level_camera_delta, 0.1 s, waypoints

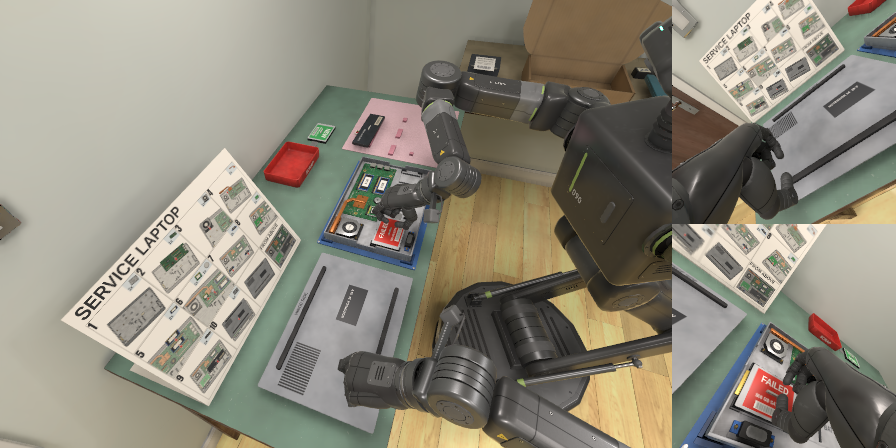R 120 650 557, -6 100 3, -90 -7 44, 5, tips 17 32 106, 18 62 108, 6 43 74, -10 40 66, -22 39 60. L 35 627 173, -5 100 2, 94 6 -35, 11, tips 17 -28 106, 18 -66 108, 7 -43 74, -10 -40 66, -22 -39 59. Base. Camera 697, -2 76 65, 100 3 0

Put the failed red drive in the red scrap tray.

R499532501500499500500t500500500i500500499m500501500r500500499l501500499 L500500500500500500499t500500500i500501500m500500500r500500500l500500500 B501500500
